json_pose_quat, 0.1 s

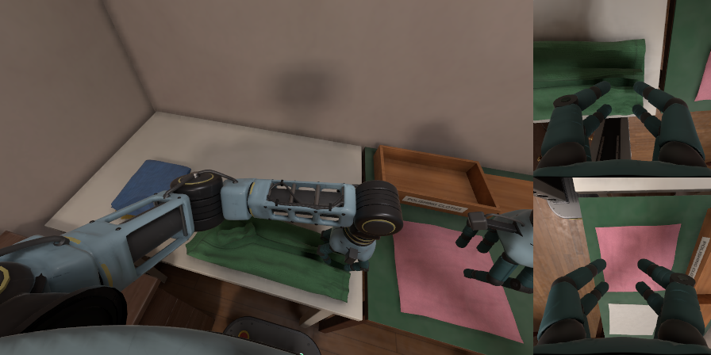R 345 -327 190, 0 0 -100, 100 -2 0, 40, tips 19 -28 131, 19 28 131, -19 28 131, -19 -28 131. L 335 -107 77, 0 0 -100, -11 -99 0, 29, tips 19 23 131, 19 -23 131, -19 -23 131, -19 23 131. Base. Head 14 52. Camera 126 16 594, 60 15 -78, 25 -97 0
{"right": {"position": [0.345, -0.327, 0.190], "rotation": [0.001, 0.715, 0.699, 0.003], "gripper": 0.040, "thumb": [0.019, -0.028, 0.131], "index": [0.019, 0.028, 0.131], "middle": [-0.019, 0.028, 0.131], "ring": [-0.019, -0.028, 0.131]}, "left": {"position": [0.335, -0.107, 0.077], "rotation": [0.002, -0.998, 0.056, 0.002], "gripper": 0.029, "thumb": [0.019, 0.023, 0.131], "index": [0.019, -0.023, 0.131], "middle": [-0.019, -0.023, 0.131], "ring": [-0.019, 0.023, 0.131]}, "base": [0.000, 0.000, 0.000], "head": [0.249, 0.899]}

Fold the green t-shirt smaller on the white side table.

{"right": {"thumb": [0.019, -0.029, 0.131], "index": [0.019, 0.028, 0.132]}, "left": {"position": [0.336, -0.118, 0.066], "rotation": [0.003, -1.000, 0.030, -0.001]}}
